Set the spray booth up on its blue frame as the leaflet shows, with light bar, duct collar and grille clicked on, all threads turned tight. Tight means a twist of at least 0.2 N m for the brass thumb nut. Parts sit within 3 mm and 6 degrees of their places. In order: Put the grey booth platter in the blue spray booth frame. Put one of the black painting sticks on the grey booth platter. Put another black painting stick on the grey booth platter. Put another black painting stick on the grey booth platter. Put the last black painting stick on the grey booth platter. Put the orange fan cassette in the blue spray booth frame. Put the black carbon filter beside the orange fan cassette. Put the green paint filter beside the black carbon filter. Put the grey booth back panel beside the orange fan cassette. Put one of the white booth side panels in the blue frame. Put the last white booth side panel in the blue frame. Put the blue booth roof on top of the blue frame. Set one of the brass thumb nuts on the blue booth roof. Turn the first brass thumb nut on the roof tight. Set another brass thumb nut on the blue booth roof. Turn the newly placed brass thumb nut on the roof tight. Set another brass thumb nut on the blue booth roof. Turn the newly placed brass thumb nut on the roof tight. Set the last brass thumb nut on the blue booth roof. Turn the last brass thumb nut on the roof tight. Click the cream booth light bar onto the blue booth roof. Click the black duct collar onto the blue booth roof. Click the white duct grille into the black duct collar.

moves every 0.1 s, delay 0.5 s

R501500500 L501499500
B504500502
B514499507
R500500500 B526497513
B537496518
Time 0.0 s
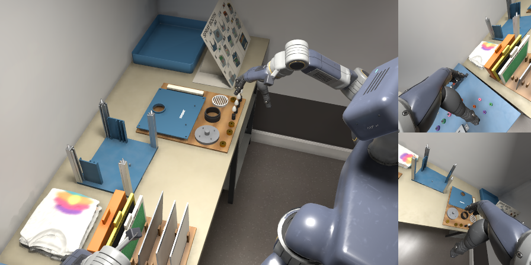C547 R541726504500600500419500559096t515488623i521606624m504606625r487607622l472604602e626717507 L432740359500600500581500441096t515512623i521394624m504394625r487393622l472396602e503735309

B545496521
B548496522
B545496522
B539497519
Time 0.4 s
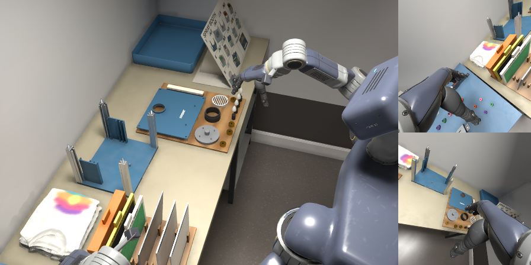C547 R535725506500600500418499557096t515488623i521606624m504606625r487607622l472604602e619717512 L429739358500600500582501443096t515512623i521394624m504394625r487393622l472396602e500735311

B531498515
B519498509
hold
hold
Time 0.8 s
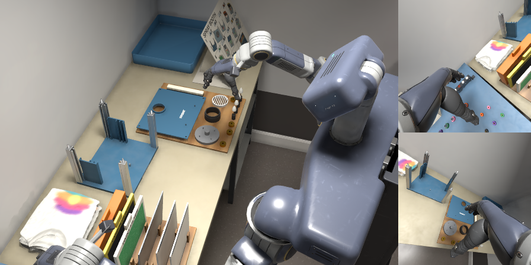C547 R509727516501600500414501552096t515488623i521606624m504606625r487607622l472604602e595717526 L413740362500600500586500449096t515512623i521394624m504394625r487393622l472396602e490735318

hold
hold
hold
hold
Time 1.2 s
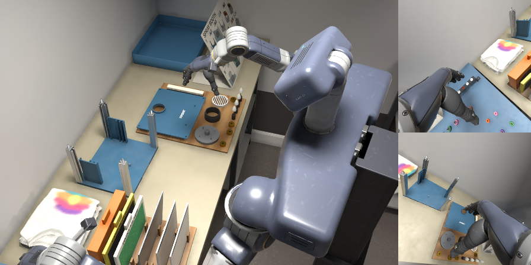C547 R499726519501600500413501549096t515488623i521606624m504606625r487607622l472604602e584717532 L407740362500600500587500451096t515512623i521394624m504394625r487393622l472396602e485735320

hold
hold
hold
hold
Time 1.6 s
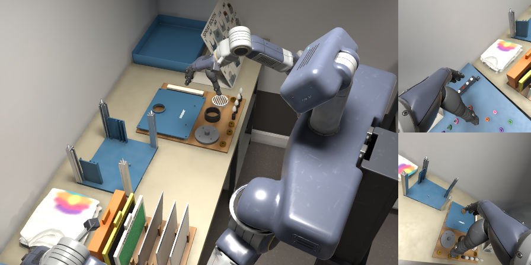C547 R500726519500600500413500549096t515488623i521606624m504606625r487607622l472604602e584717532 L409739361500600500587500451096t515512623i521394624m504394625r487393622l472396602e485735320

hold
Rr500497501
Ri501500500m501500500r500476499l501488505
Ri502500500m502500500r501442481l504457504
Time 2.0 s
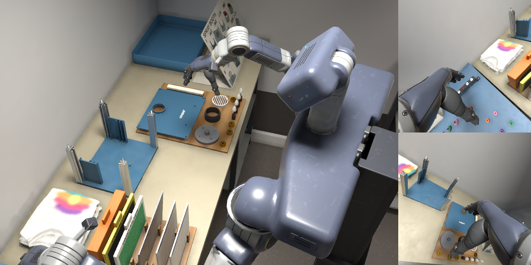C547 R500726519500600500413500549096t515488623i521606624m504606625r487607622l472604602e584717532 L408739361500600500587500451096t515512623i521394624m504394625r487393622l472396602e485735320

Ri502500500r502441455l507438480
Rr502464451l505451456
Rr501490469l503480458
hold
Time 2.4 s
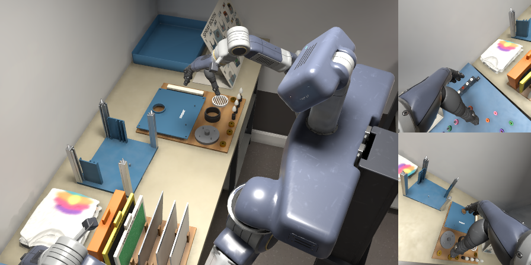C547 R500726519500600500413500549096t515488623i521606624m504606625r487599623l472601604e584717532 L408740362500600500587500451096t515512623i521394624m504394625r487393622l472396602e485735321

Rr501500498l501501494
R501502501t500505501i500491501m500494500r501501495l500501496 L501499502
R502509503500498500500t500512501i500485501m500488500 L503499508500502500500
R503518506500495500500t500512501i501486500m500488500l500500498 L505500516500505500500
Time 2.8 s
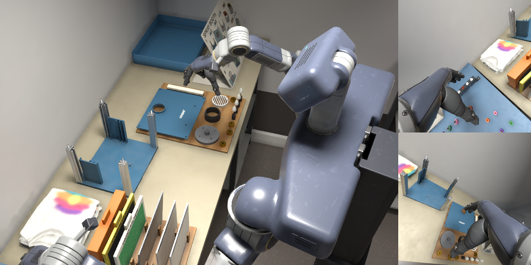C547 R500726519500600500413500549096t515488623i523606624m506606625r489540572l478538568e584717532 L408740361500600500587500451096t515512623i521394624m504394625r487393622l472396602e485735320

R504529511500493500500t500513500i501489500m500488500 L507500526500508500500
R505538515500491500500t500512500i500488500m500488500 L508500535500509500500
R506545517500490501500t500513500i500487500m500488500e525530481 L509500542500511500500
R506549518500489501500t500512500i500488500m501488500e525528479 L510500546500513500500
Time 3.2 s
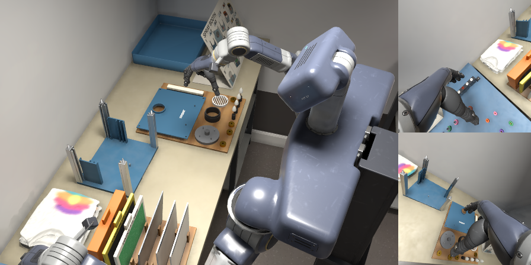C547 R500728519500600500412500548089t515494624i523596626m506600625r490540567l478539560e585718531 L408740363500600500587500450096t515512623i521394624m504394625r487393622l472396602e485735321

R506549518500488501500t500511500i500495500m501488500e520526478 L511500547500513500500
R506549518500488500500t500509500i500495500m500493500e515523480 L511501547500513500500
R506549518501489500500t500502500m500495500e511519482 L511501547500513501500
R506549518501489501500t500503500i500497500m500497500e508516484 L510500547501513501500
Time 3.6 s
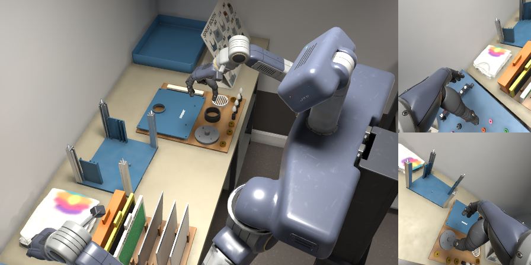C547 R501744525500600500407500536057t515510624i524580625m506584625r490540566l479539559e594730525 L411740378500600500579500438096t515512623i521394624m504394625r487393622l472396602e481736325

R506549518500489501500t500506499i499497499m500496499 L510501547501513500500
R506546516500490500500t499500500i500499500m500499500 L510501546500513500500e483493522
R504539510501493500500t500501500 L510500544500512500500e484492522
R502530504t500499500 L509500540501511500500e486493522
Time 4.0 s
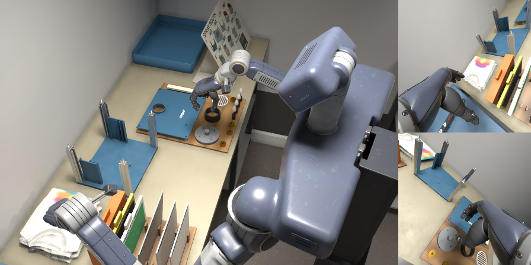C547 R503766534500600500402501519037t515521624i524572625m506573625r490540566l479539559e601740516 L416740399500600499565500424096t515512623i521394624m504394625r487393622l472396602e474734333

R501520500 L508500532501509500500
R501512499 L506500523500507500500
R501507499 L504500515501505500500
R501504499 L503500509501503500500
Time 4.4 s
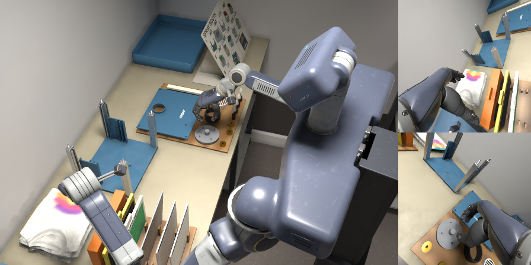C547 R505787540500600500400500504033t515523624i524570625m506571625r490540566l479539559e602746511 L420741420500600499549499413096t515512623i521394624m504394625r487393622l472396602e467732342

L502499505
L502499503
hold
R500499500500499500500
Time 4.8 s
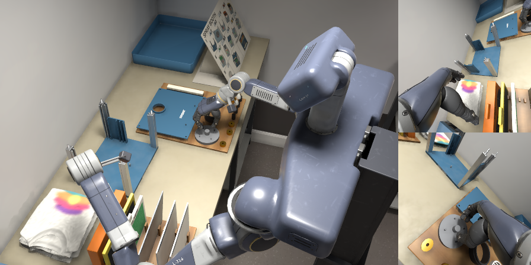C547 R505794541500600500400500504032t515523624i524570625m506571625r490540566l479539559e601748509 L423741431500600500538500407096t515512623i521394624m504394625r487393622l472396602e463730349

hold
R501499499
hold
hold
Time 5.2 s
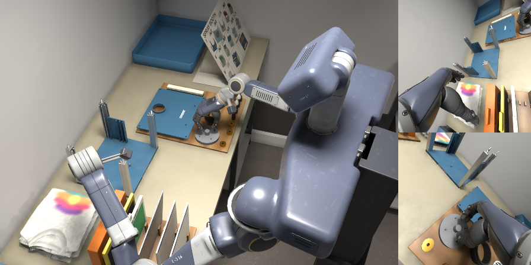C547 R506794541500600500400500504032t515523624i524570625m506571625r490540566l479539559e601748508 L423741433500600500537500407096t515512623i521394624m504394625r487393622l472396602e463730350

L501499499500501500500
hold
hold
R501499499
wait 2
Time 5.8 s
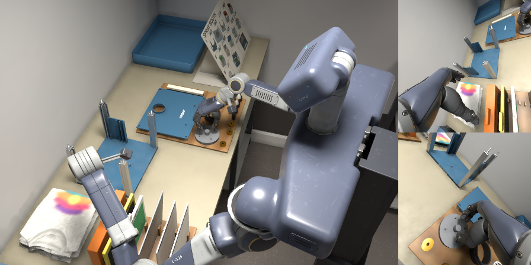C547 R506794541500600500400500503032t515523624i524570625m506571625r490540566l479539559e601748509 L423741433500600500537500407096t515512623i521394624m504394625r487393622l472396602e463730350

R501505499
R501510499
R501512499500501500500
R501513499
R501511500
R500507500
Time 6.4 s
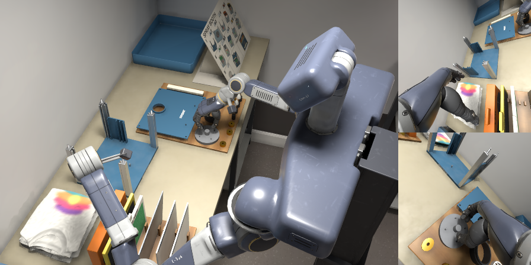C547 R506795540500600500400500503032t515523624i524570625m506571625r490540566l479539559e601749508 L423741433500600500536500407096t515512623i521394624m504394625r487393622l472396602e463730350

R500504499
R501502499
Ri500501500
hold
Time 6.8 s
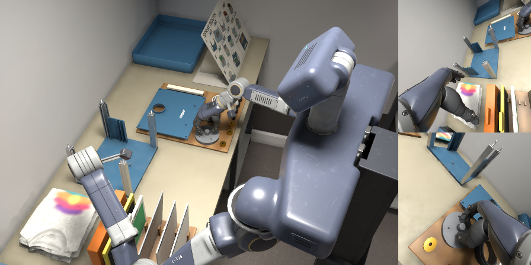C547 R506801541500600500400500504032t515523624i524570625m506571625r490540566l479539559e600750506 L423741433500600500536500407096t515512623i521394624m504394625r487393622l472396602e463730350

R500500499
hold
hold
hold
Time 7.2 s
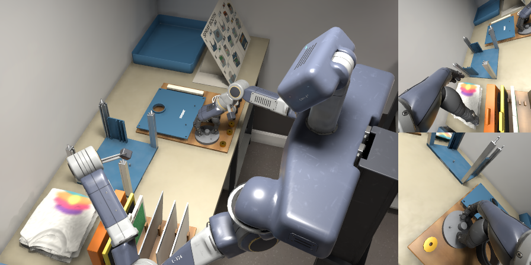C547 R506802541500600500400500504032t515523624i524570625m506571625r490540566l479539559e600751506 L423741433500600500536500407096t515512623i521394624m504394625r487393622l472396602e463730350

Rt500504500i500496500m500495500
hold
Ri500495500m500495500
R501499499t500503500i500495500m500495500
Rt500503500i500495500m500495500
Rt500503500i500495500m500495500
Rt500503500i500495500m500495500
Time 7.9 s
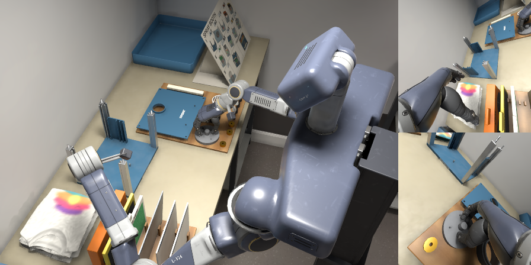C547 R506802541500600500400500504026t515526624i524568625m506567625r490540566l479539559e600751506 L423741433500600500536500407096t515512623i521394624m504394625r487393622l472396602e463730350

Rt500503500i500495500m500499499
Rt500504500i500495500
Rt500499500i500498500m500498499
Rt500504499i499498499m500495499
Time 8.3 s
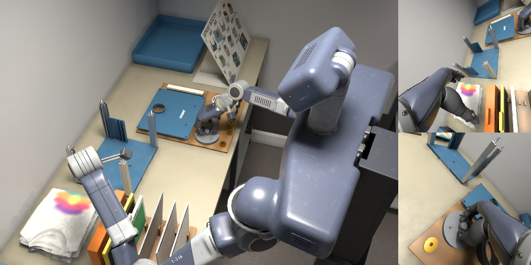C547 R506802540500600500400500504017t515529624i524562625m507562626r490540566l479539559e600751506 L423741433500600500536500407096t515512623i521394624m504394625r487393622l472396602e463730350

Rt501508498i499497498m499494498r500500497l501500497
Rm499496499
Rt501509498i500497499m500496499r500500497
Rr500500497l500500497
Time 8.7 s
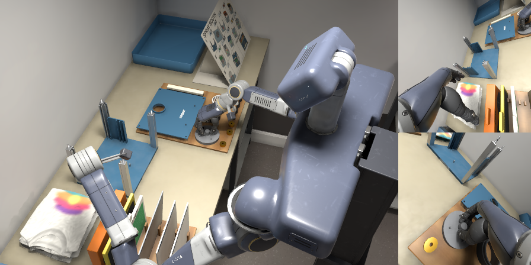C547 R506802540500600500400500504014t515530624i524558626m507561625r490540566l479539559e600751506 L423741433500600500536500407096t515512623i521394624m504394625r487393622l472396602e463730350

Ri499497499m500495498
Rr500500497
R500495499r499500497l501501498
R501488499e501494506
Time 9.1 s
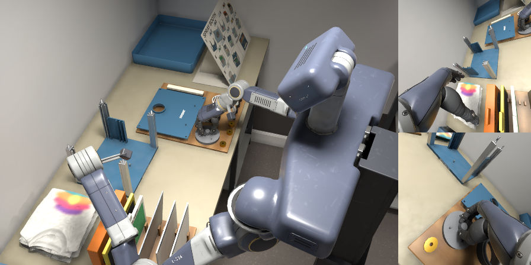C547 R506802540500600500400500504012t515531624i524557625m506560625r491540563l479539557e600751506 L423741433500600500536500407096t515512623i521394624m504394625r487393622l472396602e463730350

R500480499e502491508
R500475497r500501498l500501499e501492508
R495478491t500510497i499496499m500494498e499495506
R489486482t500511497i499495499l500501499e495499504
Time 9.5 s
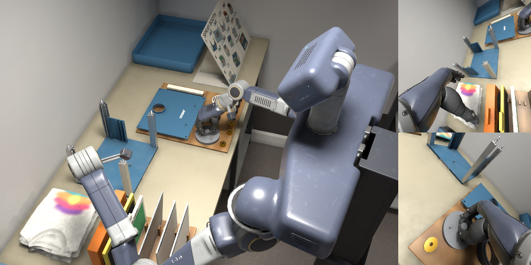C547 R506801540500600500400500504012t515531624i523557625m506560625r490540559l479539554e600751506 L423741433500600500536500407096t515512623i521394624m504394625r487393622l472396602e463730350

R482492473r500501499l500501499e490502502
R476495464e486505500
R472496460r500501499e481506500
R470497458e477505501
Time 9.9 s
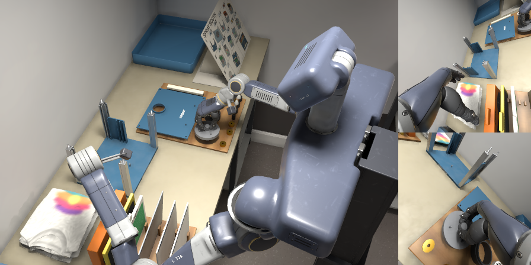C547 R505792539500600500400500504012t515531624i523558625m506559625r490541557l479541552e601748509 L423741433500600500536500407096t515512623i521394624m504394625r487393622l472396602e463729350

R467496460e472503504
R464496464e466501506 L501500499
R460496469e461498507
R457496474e456494507
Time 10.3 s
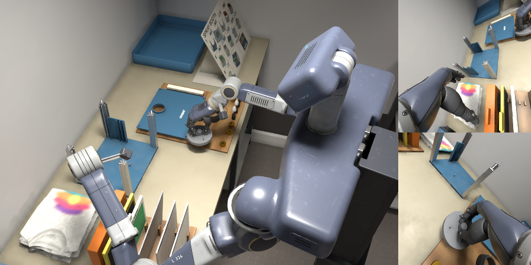C547 R494790525500600500400500504012t515531624i523557626m507560626r490542556l478542551e595750509 L423741433500600500536500407096t515512623i521394624m504394625r487393622l472396602e463729350

R455496479e453490506
R453496484e452486504
R451495489e451483502
R450495494e450481498
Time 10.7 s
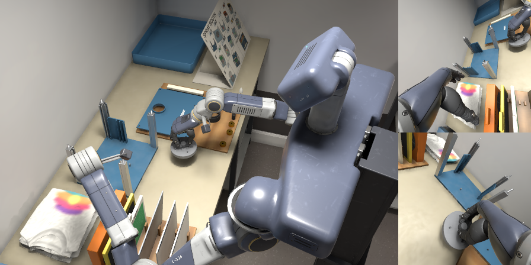C547 R478789509500600500400500504012t515531624i523557626m507560626r490542556l478542551e580750511 L423741433500600500536500407096t515512623i521394624m504394625r487393622l472396602e463730350

R451495498e452480494
R454496499e455480490
R462498500e463483488
R473502501501501502500e472488489
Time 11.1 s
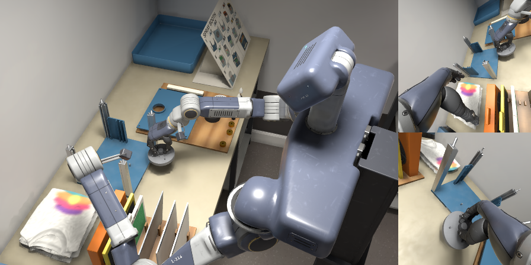C547 R456788502501600500400501504012t515531624i523557626m507560626r490542556l478542551e559744513 L423741433500600500536500407096t515512623i521394624m504394625r487393622l472396602e463730350

R484510502
R494519502
R500520502
R502515501
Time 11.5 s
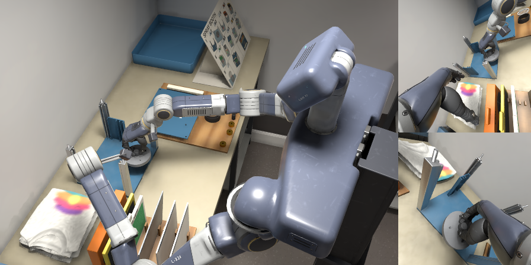C547 R436787500501600500400501504012t515531624i523557626m507560626r490542556l478542551e540736510 L423741433500600500536500407096t515512623i521394624m504394625r487393622l472396602e463730350

R502509500500500500500
R501505500
R501503500
hold
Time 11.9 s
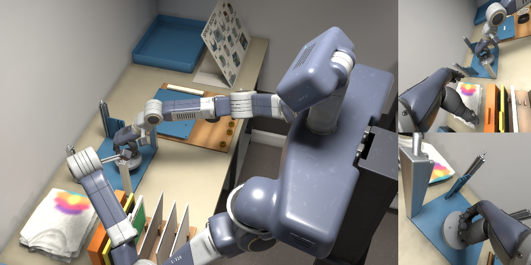C547 R431794501500600500400500505012t515531624i523557626m507560626r490542556l478542551e536736506 L423741433500600500536500407096t515512623i521394624m504394625r487393622l472396602e463730350

hold
hold
hold
hold
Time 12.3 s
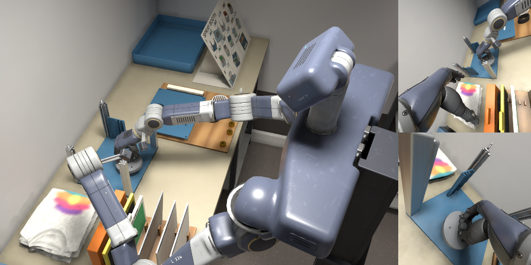C547 R431797501500600500400500505012t515531624i523557626m507560626r490542556l478542551e535737505 L423741433500600500536500407096t515512623i521394624m504394625r487393622l472396602e463730350

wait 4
R502498500
hold
hold
hold
R502499500500499501500
R503500501501498502500
R503501502501498503500
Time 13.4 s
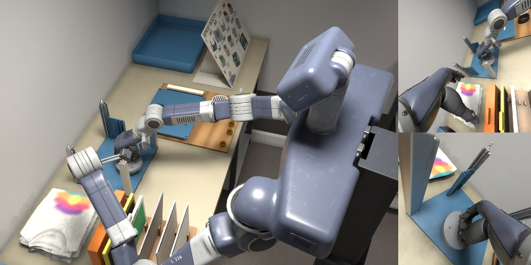C547 R431797501500600500400500505012t515531624i523557626m507560626r490542556l478542551e535737505 L423741433500600500536500407096t515512623i521394624m504394625r487393622l472396602e463730350

R502502501501499502500
R501502500
R501503499
R501504500
R502504500
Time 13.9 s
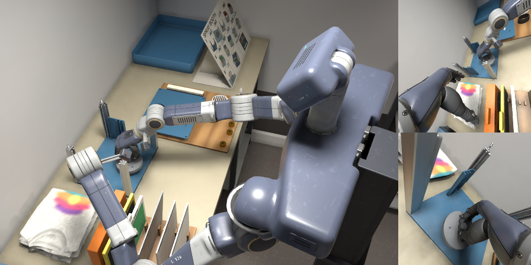C547 R432798501497600501400497503012t515531624i523557626m507560626r490542556l478542551e537738505 L423741433500600500536500407096t515512623i521394624m504394625r487393622l472396602e463730350

R502504500
R502504500
R502503500
hold
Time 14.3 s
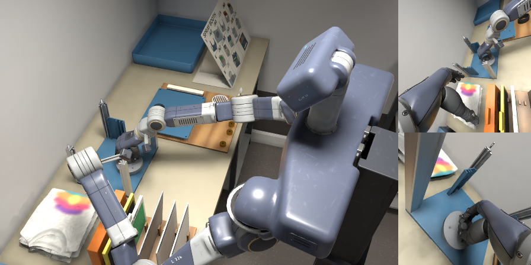C547 R431800502497600502400497502012t515531624i523557626m507560626r490542556l478542551e537739505 L423741433500600500536500407096t515512623i521394624m504394625r487393622l472396602e463730350

hold
hold
hold
hold
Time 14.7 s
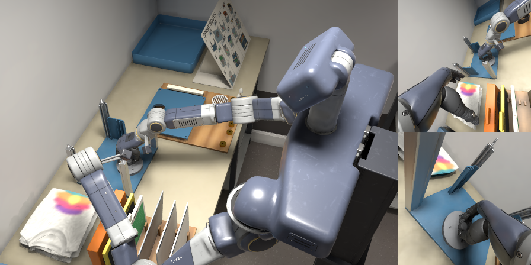C547 R432801502497600502400497502012t515532624i523557626m507560626r490542556l478542551e537739504 L423741433500600500536500407096t515512623i521394624m504394625r487393622l472396602e463730350

Rt500505498i500498499m500497498
Rt500499500i500499500m500499500
Rt500498500i500501500m500501500
Rt500497500i499503500m500503500
Rt500496500i499504500m500504500
Rt500493500i500511500m500509500r500499502l500499501
R501499499i500511499r500497503l500498504
Rt500494500i500507499m500505499r500499506l500499503
Ri500502500r500500504l501499505
Rr500499503
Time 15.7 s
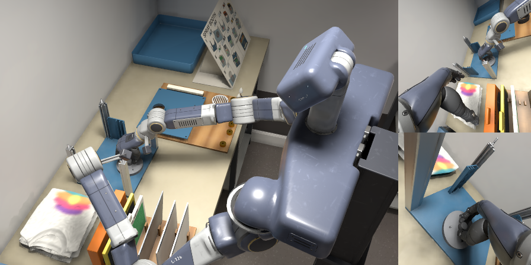C547 R432802502497600502400497503018t515528624i523561626m507563626r490542556l478542551e537739504 L423741433500600500536500407096t515512623i521394624m504394625r487393622l472396602e463730350

Rt500500501r500500505l501499505
Rt500505500i501500500m500498500r500500503l500500502
Rt500507500r500501499l500500499
Rt500507499i500499500m500497500
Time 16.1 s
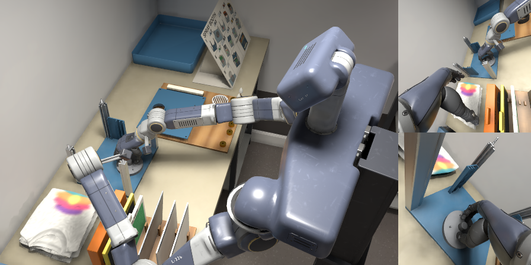C547 R432802502497600502400497503032t515522624i523570625m507570625r490540562l478540555e537739504 L423741433500600500536500407096t515512623i521394624m504394625r487393622l472396602e463730350

Ri500499500r500500497l500500497
R501495500t500501500i500499500m500499500r500501498
R501488500t500495500i500501500m500502500r500500502l500500502
R502479500t500496500i500501500m500502500r500499503l500500502
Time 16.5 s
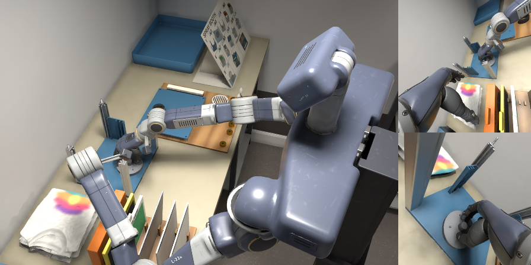C547 R432802502497600502400497503029t515525624i524569625m507569625r490540565l479539558e537739504 L423741433500600500536500407096t515512623i521394624m504394625r487393622l472396602e463730350

R502472500t500497500
R506472499r500500502l500500502e503491511
R513479496
R524488493
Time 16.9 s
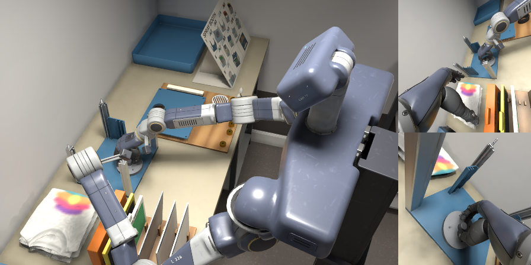C547 R431799501497600502400497502025t515528624i524568625m507568625r491541562l479539556e537739505 L423741433500600500536500407096t515512623i521394624m504394625r487393622l472396602e463730350

R535494490
R543496493499500499500
R548495501
R548495512e542511508
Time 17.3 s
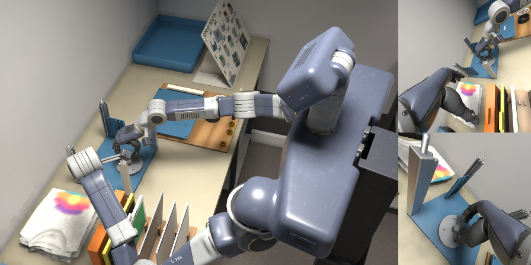C547 R434789501497600502400497503029t515525624i524569625m507569625r491540566l478539559e540737509 L423741433500600500536500407096t515512623i521394624m504394625r487393622l472396602e463730350

R546495521500500499500
R544494526
R544494528
R543495529e538501502
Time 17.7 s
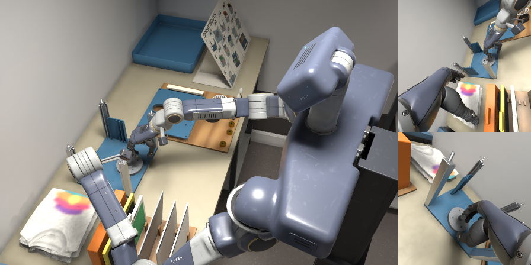C547 R452786498497600501400497503029t515525624i524569625m507569625r491540566l478539560e556744512 L423741433500600500536500407096t515512623i521394624m504394625r487393622l472396602e463730350

R542495530499500498500
R541494532
R540494532
R539494533
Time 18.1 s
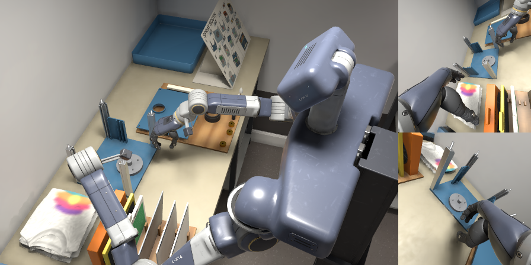C547 R471784509497600502400497503029t515525624i524569625m507569625r491540566l478539560e575748513 L423741433500600500536500407096t515512623i521394624m504394625r487393622l472396602e463730350

R538494534e526493499
R538494535e524491500
R537494535e520492500
R536494536e517492500
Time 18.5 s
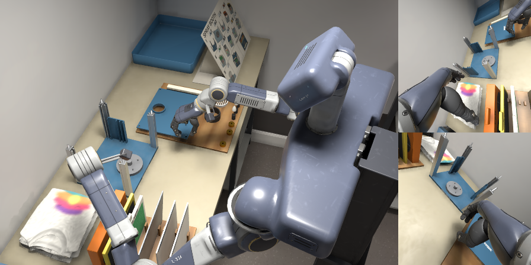C547 R489781522498600501400498503029t515525624i524569625m507569625r491540566l478539560e591748512 L423741433500600500536500407096t515512623i521394624m504394625r487393622l472396602e463730350

R536494536499500499500e514491502
R536494536e512490503
R535494535e511489503
R534494533e509489504
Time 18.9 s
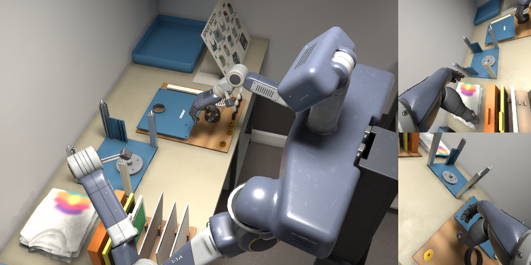C547 R506779538498600501400498503029t515525624i524569625m507569625r491540566l478539560e603745511 L423741433500600500536500407096t515512623i521394624m504394625r487393622l472396602e463730350

R532494531500501499500e507490505
R526498525e504492505
R519503518
R511511510
